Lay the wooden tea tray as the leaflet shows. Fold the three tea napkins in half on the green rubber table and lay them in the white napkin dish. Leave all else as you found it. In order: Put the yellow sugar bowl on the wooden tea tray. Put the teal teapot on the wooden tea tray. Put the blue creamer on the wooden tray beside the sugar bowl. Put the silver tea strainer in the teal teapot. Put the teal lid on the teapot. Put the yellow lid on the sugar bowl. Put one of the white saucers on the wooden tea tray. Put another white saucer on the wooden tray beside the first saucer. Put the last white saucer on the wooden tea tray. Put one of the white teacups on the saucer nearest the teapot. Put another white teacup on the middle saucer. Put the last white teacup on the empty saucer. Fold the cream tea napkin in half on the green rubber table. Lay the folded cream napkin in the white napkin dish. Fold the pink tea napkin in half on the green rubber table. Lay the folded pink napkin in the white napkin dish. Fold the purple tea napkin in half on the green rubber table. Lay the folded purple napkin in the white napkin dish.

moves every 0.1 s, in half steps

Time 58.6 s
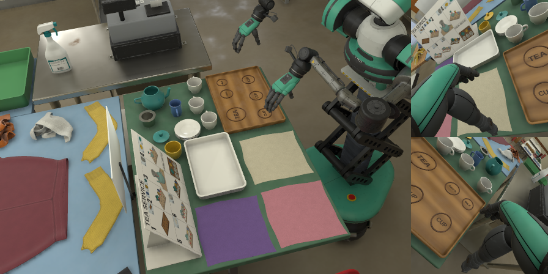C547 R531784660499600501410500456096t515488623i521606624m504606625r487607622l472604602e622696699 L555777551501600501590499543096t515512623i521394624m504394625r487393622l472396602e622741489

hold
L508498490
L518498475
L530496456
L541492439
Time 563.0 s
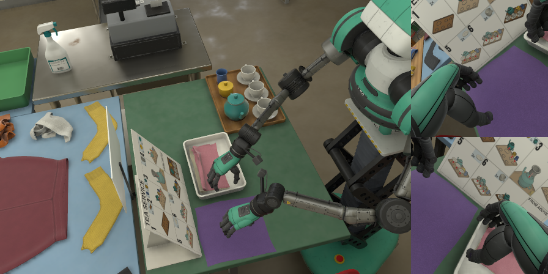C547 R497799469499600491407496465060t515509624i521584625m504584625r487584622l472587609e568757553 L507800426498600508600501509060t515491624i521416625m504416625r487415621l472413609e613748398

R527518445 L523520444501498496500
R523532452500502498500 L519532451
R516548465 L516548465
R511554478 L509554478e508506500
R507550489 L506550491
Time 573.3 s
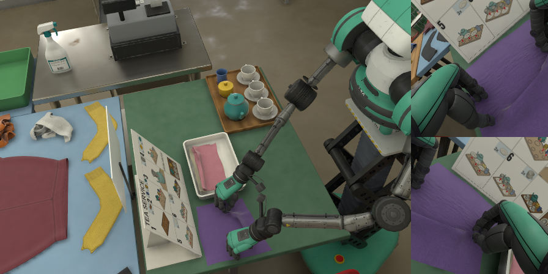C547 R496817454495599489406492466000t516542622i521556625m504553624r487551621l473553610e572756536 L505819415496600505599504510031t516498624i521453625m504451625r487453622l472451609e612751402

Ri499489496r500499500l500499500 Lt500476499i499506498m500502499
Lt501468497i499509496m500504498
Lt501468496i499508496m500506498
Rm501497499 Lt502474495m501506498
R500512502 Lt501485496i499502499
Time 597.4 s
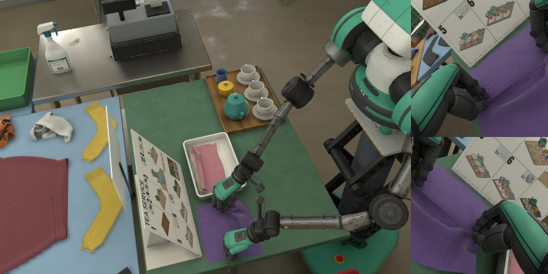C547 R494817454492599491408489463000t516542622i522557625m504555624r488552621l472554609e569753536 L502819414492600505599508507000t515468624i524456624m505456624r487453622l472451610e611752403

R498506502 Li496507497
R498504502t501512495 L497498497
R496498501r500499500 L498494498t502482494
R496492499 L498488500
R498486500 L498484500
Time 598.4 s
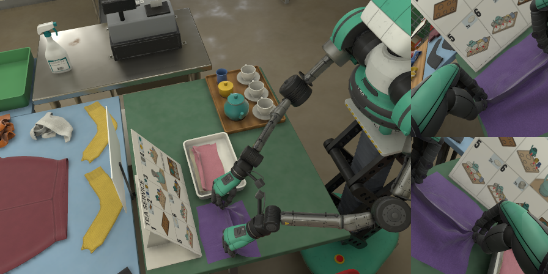C547 R494810454492599491407490463000t516542622i521555625m504555624r488551621l472553609e568753539 L501811414491599505599508507000t513467624i520455624m505455624r487453622l472451610e612750401

R500474502r500499500 L500474500
R500476500m500496499 L500476500
R500480500 L500480500
hold
Rm500496498l500499500
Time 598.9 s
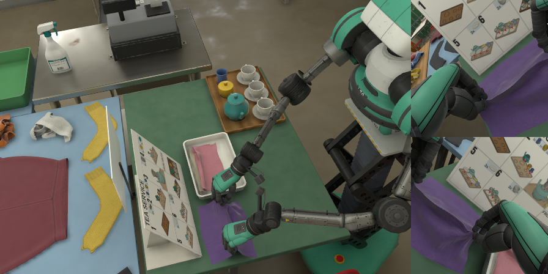C547 R494805455492599491407489464000t516542623i521555625m504555625r488550621l472552609e567752540 L501806414491600505599508507000t513467624i520455624m505455624r487453622l472451610e613748399

L500500500
hold
R500498500
R500496500 L502496500
R498488500 L504490501
R498480500 L508480500
R498468500 L510470500
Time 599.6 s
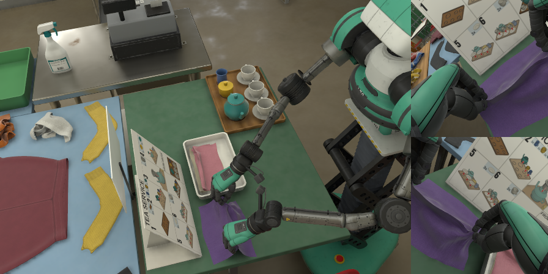C547 R494803454492599491408489463000t516542623i521555625m504554624r488550621l472552609e566752540 L502804414491600505599508507000t513467624i520455624m505455624r487453622l472451610e614748398

R498462502 L514464503
R500460502500498498500 L516462504502500498500
R505462503501498496500 L516462502
R510462502501500494500 L516462502501500496500
R514462503501500494500 L518464504501500494500
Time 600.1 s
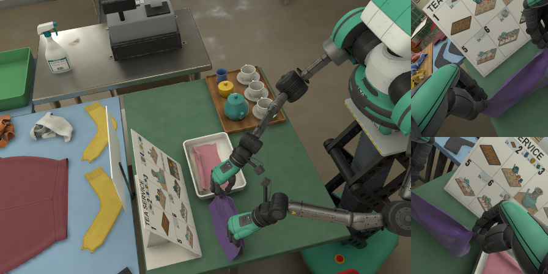C547 R495793455495599491407492463000t516542623i521555625m504554624r488550621l472552609e564750542 L506794414493600506600507507000t513467624i520455624m505455624r487453622l472451610e617745394

R517464506501500494500e489492514 L519464504
R521468507501498494500 L522468503501500496500
R525476508501498494500 L525476506
R529482507 L529482507500500498500
R535490510 L535492508
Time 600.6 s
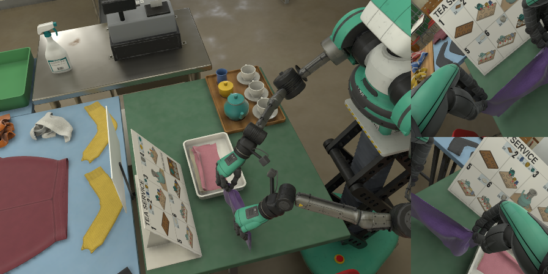C547 R500785456499600492408496462000t516542623i521555625m504554624r488550621l472552609e563750546 L512787416495600507600504507000t513467624i520455624m505455624r487453622l472451610e621743390

R539496511 L539496509
R539498509 L541498509e531486480
R539500509 L541500509
R541498509 L541500509
R540498511 L539498509
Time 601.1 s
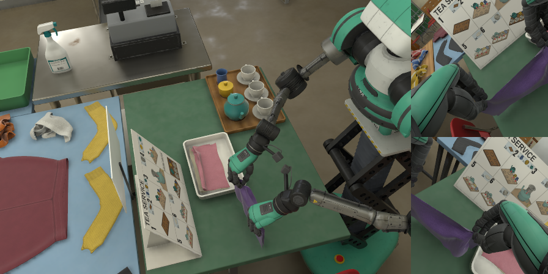C547 R512784459499600492408496462000t516542623i521555625m504554624r488550621l472552609e565754551 L523786418496600507600504508000t513467624i520455624m505455624r487453622l472451610e630740386

R540498511 L539498509
R541500509 L541498509
R539500509 L541500509
R539498511500500498500 L539500509
R539498511e507506516 L539498509
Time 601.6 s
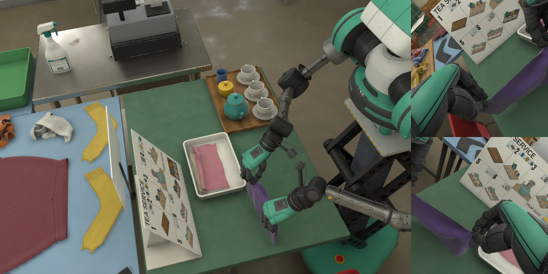C547 R523784462499600492407496462000t516542623i521555625m504554624r488550621l472552609e569758556 L534785421496600507600504508000t513467624i520455624m505455624r487453622l472451610e638736382

R539498509e507504516 L541498509
R541498509 L541500509
R541498509 L541500509
R539500511 L541498509
R537500510 L537498509
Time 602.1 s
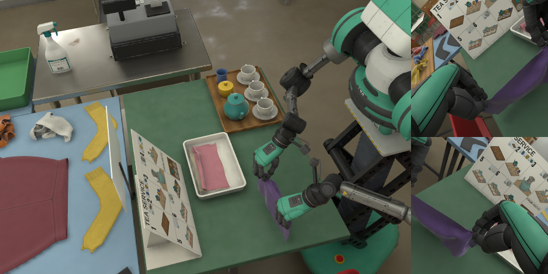C547 R534784464500600492407496462000t516542623i521555625m504554624r488550621l472552609e571760559 L546785423496600507600504508000t513467624i520455624m505455624r487453622l472451610e646729379

R529498509 L529500507
R519498504 L519500504
R510500502 L510500502
hold
hold
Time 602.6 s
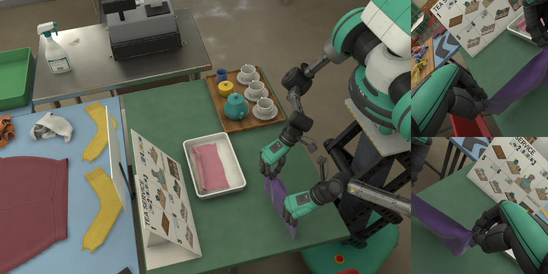C547 R538784465500600492407497462000t516542623i521555625m504554624r488550621l472552609e573761561 L550785425496600507600504508000t513467624i520455624m505455624r487453622l472451610e649725378

hold
hold
hold
hold
R500504500 L500504500
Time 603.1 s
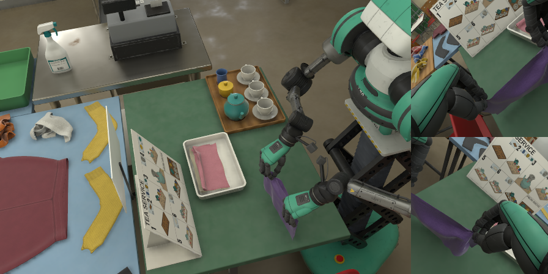C547 R538784465500600492407497462000t516542623i521555625m504554624r488550621l472552609e573761561 L550785425496600507600504508000t513467624i520455624m505455624r487453622l472451610e649725378

R502512500 L500512500
R502520500 L502520498
R500526500502502500500 L500526498
R496528499 L497526497500502500500
R492526498 L492526498
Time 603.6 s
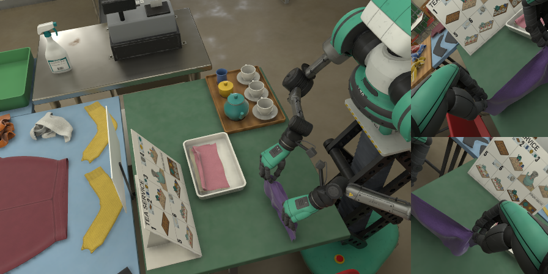C547 R538789465500600493407497463000t516542623i521555625m504554624r488550621l472552609e574762561 L550791424496600507600503507000t513467624i520455624m505455624r487453622l472451610e648728379

R490524498 L488526497500500500500
R488524497 L486524497
R486524497 L486522497
R484522496 L485522494
R482522496 L483520494
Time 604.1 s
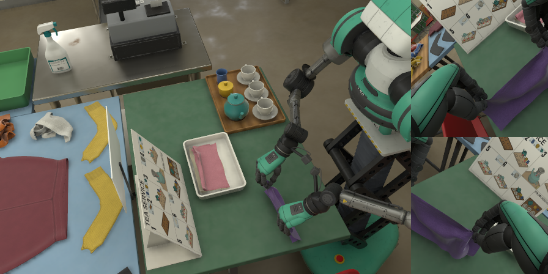C547 R535796464500600493407497463000t516542623i521555625m504554624r488550621l472552609e575763560 L547797424496600507600503507000t513467624i520455624m505455624r487453622l472451610e646734381

R481520496e494496499 L481520494
R481520496 L481520496
R480520497 L482520496
R482520498 L482520496
R482520496 L481520496
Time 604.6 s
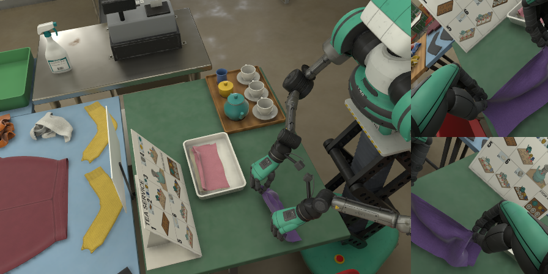C547 R530801463500600493407497463000t516542623i521555625m504554624r488550621l472552609e574762559 L542803422496600507600503507000t513467624i520455624m505455624r487453622l472451610e643739384

R481520496 L481518494
R481518496498500502500 L481518494
R479516495 L479518495500500502500
R478516497500500502500 L479516495
R479516495499500504500 L479514495499500504500
